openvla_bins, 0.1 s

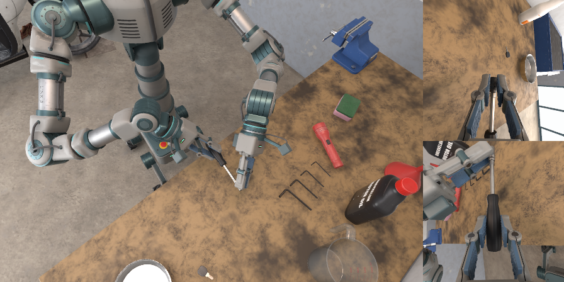R 4 29 741, 76 43 49, -63 65 42, 23. L 84 113 696, -20 97 15, -56 2 -83, 10. Base. Camera 789, 4 -46 -88

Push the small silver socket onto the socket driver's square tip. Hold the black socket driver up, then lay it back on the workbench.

128 128 128 128 128 128 0 128 128 128 128 128 128 1 128 128 128
